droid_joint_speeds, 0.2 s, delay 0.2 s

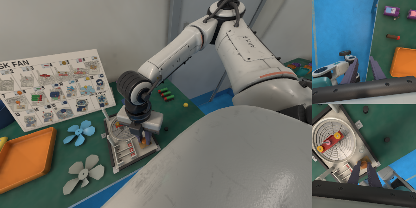R joints 114 41 -113 136 -82 73 -32, 298 -144 46, 0 0 -100, -85 -53 0, 22. L joints 107 80 -87 130 105 -103 -38, 315 327 135, 0 0 -100, 100 1 0, 40. Torso joints 275. Base. Head -42 46. Camera 129 -54 445, 52 -46 -72, -67 -74 0

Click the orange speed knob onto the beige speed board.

[0.01, 0.01, 0.01, 0.00, 0.01, 0.01, -0.01, 0.74, 0.00, 0.00, 0.00, 0.00, 0.00, 0.00, 0.00, 0.69, 0.001, 0.000, 0.000, 0.00, 0.00, 0.00]
